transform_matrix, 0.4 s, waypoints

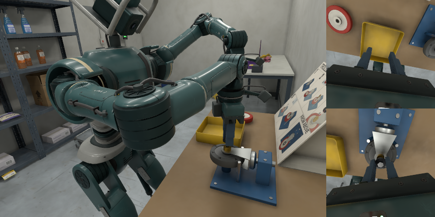R 429 -46 122, 0 0 -100, 37 -93 0, 25. L 403 187 174, -1 1 -100, 0 -100 -1, 45. Base. Camera 500 -570 419, -44 83 -35, 89 44 -7
right matrix: 0.928 0.373 0.004 0.429 0.373 -0.928 0.004 -0.046 0.005 -0.003 -1.000 0.122; gripper: 0.025
left matrix: 1.000 0.000 -0.009 0.403 0.000 -1.000 0.007 0.187 -0.009 -0.007 -1.000 0.174; gripper: 0.045
base: 0.000 0.000 0.000

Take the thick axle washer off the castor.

right matrix: 0.934 0.357 0.004 0.425 0.357 -0.934 0.004 -0.058 0.005 -0.002 -1.000 0.179; gripper: 0.000
left matrix: 1.000 0.000 -0.009 0.405 0.000 -1.000 0.007 0.174 -0.009 -0.007 -1.000 0.173; gripper: 0.061
